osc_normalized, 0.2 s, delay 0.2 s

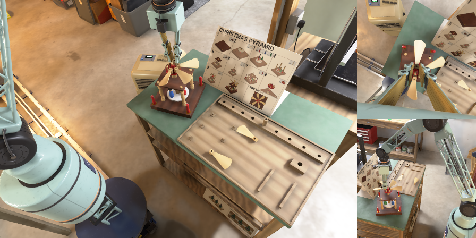R 725 -99 260, 2 3 -100, 34 -94 -2, 21. Base. Camera 194 -720 903, 36 47 -81, 66 -74 -13

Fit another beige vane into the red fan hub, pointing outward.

[0.001, 0.001, 0.003, 0.000, 0.000, 0.000, 0.77, 0.000, 0.000, 0.000]
